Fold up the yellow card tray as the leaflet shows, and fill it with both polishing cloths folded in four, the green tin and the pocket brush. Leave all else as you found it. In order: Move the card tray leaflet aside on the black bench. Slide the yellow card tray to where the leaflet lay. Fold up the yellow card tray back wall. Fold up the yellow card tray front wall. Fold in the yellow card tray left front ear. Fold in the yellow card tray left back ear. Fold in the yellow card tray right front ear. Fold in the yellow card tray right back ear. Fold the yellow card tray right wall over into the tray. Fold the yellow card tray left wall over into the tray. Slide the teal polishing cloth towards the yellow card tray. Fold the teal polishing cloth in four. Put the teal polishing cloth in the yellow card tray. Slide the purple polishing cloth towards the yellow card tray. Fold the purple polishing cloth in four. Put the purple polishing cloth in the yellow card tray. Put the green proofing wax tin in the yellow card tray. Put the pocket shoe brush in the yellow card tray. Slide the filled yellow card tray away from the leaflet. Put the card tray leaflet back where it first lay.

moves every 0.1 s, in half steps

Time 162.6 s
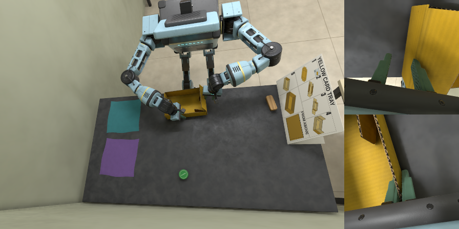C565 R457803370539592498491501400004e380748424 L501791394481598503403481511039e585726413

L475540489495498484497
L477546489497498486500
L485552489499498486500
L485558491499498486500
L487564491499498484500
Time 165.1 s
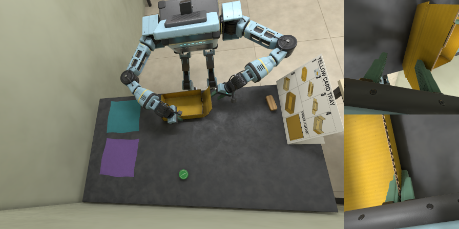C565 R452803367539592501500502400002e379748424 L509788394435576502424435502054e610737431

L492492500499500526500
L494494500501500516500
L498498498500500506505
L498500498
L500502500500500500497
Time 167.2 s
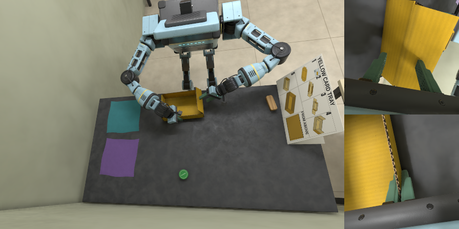C565 R452803367539592501500501400002e379749424 L491787392425567501433425501056e602741424

L474506497
L476508497500500496500
L480508499501500490500
L484510499501500482500
L486512499501500476500
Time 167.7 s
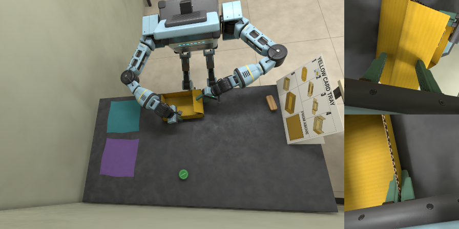C565 R452803367539592501500501400002e379749424 L486788392432573501427432501056e596739419

L488512499500500470500
L492512498500500468500
hold
L500506498500500492500
hold
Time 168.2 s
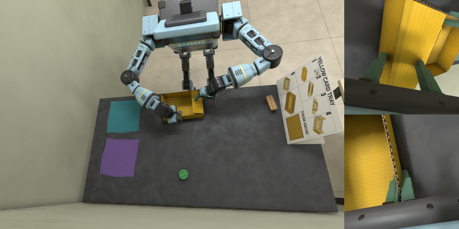C565 R452803367539592501500501400002e379749424 L485790392445583500417445501057e588733414

hold
L498512498501500482496
L498518498502500468492
L498520498500500464500
L500520498500500466496e441468479
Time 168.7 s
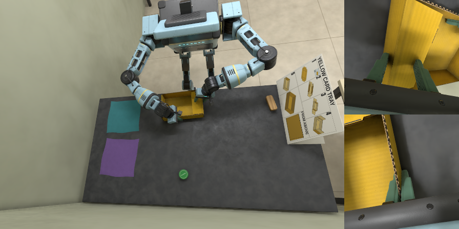C565 R452803367539592501500501400002e379749424 L485792392463593500407463501046e580728411

L502518498500500468500e443470483
L502518498500500472500e449478487
L502514498501500482500
hold
hold
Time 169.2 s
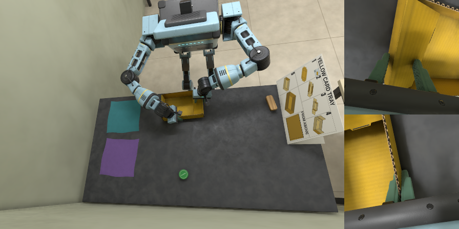C565 R452803367539592501500501400002e379748424 L485794392479598500402479501045e570723408

hold
L502512500502500492496
L502518500501500484493
L504520500501502482500
L502522498501502484497
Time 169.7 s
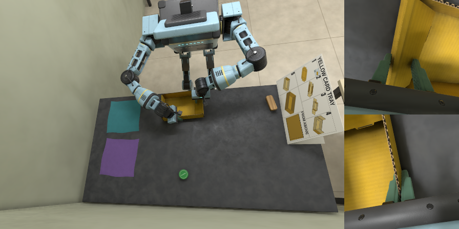C565 R452803367539592501500501400002e379748424 L486796392489599500401489501037e566722407

L502524498501500486500
L502526498501500486497
L502528500501500488500
L502526500499500490497
L502524498
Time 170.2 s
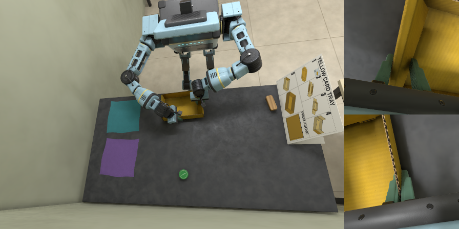C565 R452803367539592501500501400002e379748424 L486800392500600500400500501032e559722406

L500522498
L500516498502500500500
hold
hold
hold
L502506498502500500495
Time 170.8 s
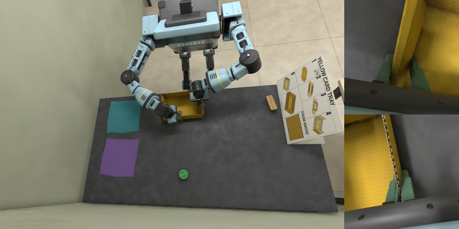C565 R452803367539592501500501400002e379748424 L486802392500600500400500501032e558723406

L504506500502500500490
L508504500500500500490
L506504500500500500490
L508504500500500498490
L510504499500500498490
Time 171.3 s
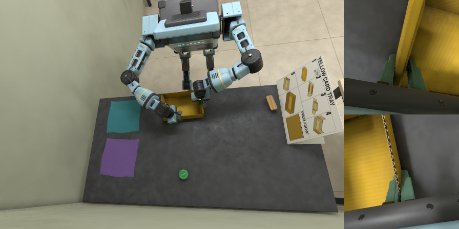C565 R452803367539592501500501400002e379748424 L488802392498600500400498501021e560723406

L510506499502500496490
L508506498502500494490
L508506498502500494491
L506508498
hold
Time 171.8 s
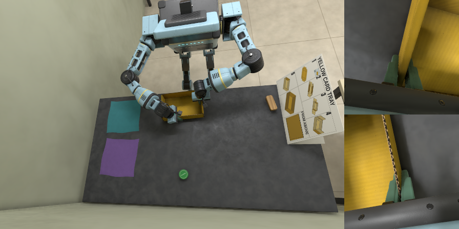C565 R452803367539592501500501400002e379748424 L489802392498600500400498501013e561723406

hold
L502504498500500496493
L502502498
L498498498
L498496498
hold
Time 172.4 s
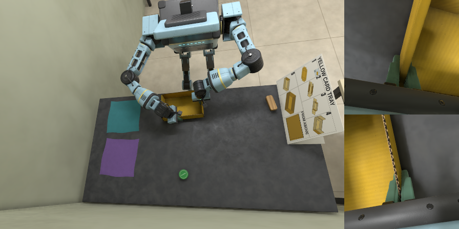C565 R452803367539592501500502400002e379748424 L489802392500600500400500501009e561723406

hold
L496496498
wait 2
L498500498
L498506498
L498510498
L498514498
L498516498
L498518498
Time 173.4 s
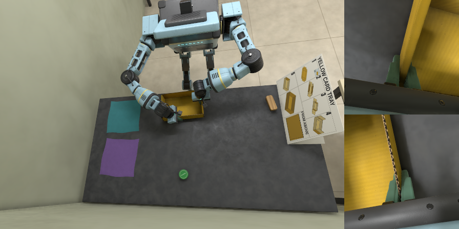C565 R452803367539592501500501400002e379748424 L489802392500600500400500501009e561723406

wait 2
L498512498
L496506498500500502513
L496502498
L496502498
L496500498
L498500498
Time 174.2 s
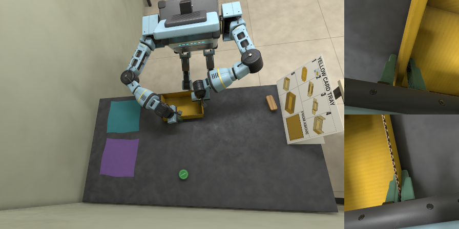C565 R452803367539592501500501400002e379748424 L488802392500600500400500501022e560723406

hold
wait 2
L500502496
L500504494
hold
hold
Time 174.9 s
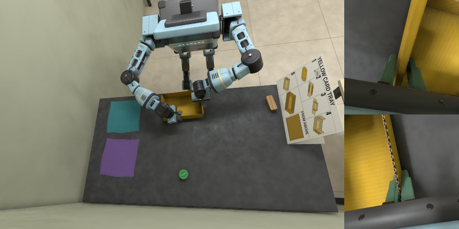C565 R452803367539592501500501400002e379748424 L488802392500600500400500501022e560723406

hold
L500490498
L500478498
L500464498
L502454498e502472506
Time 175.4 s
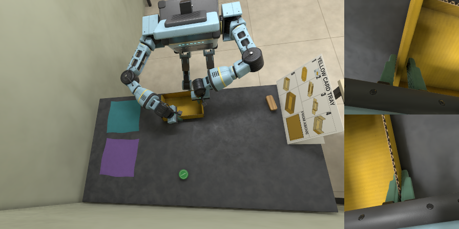C565 R452803367539592501500501400002e379748424 L488796392500600500400500501022e561721406

L500448496e504466508
L500450496
L500460498502500500500
L502472498502500500478
L502484498
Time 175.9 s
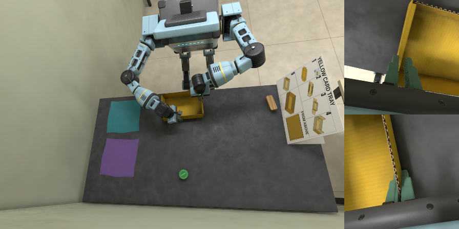C565 R452803367539592501500501400002e379748424 L489785392500600500400500501005e562714408

L502494496
L502504498
L500512496
L500518498
L500518498
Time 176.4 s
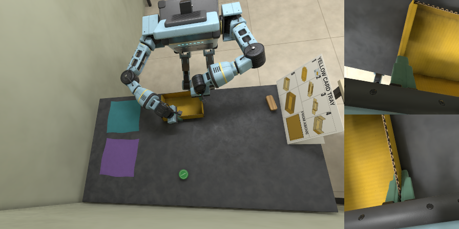C565 R452803367539592501500501400002e379748424 L489787392500600500400500501000e563715408

L500518498
L500518496
L500516498
L500516496
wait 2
R500520500 L500508498
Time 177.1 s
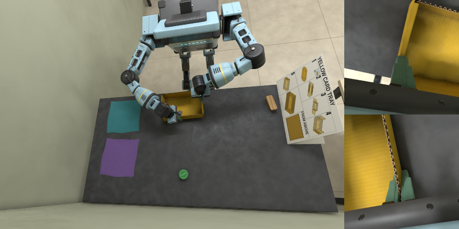C565 R452803367539592501500501400002e380748424 L489789392499600500400499501000e562716408

R500514500 L500500498500500498514
R500508500 L506486502500500500506
R500502500 L514470505500500500509
L525454511
L535444516498500500512
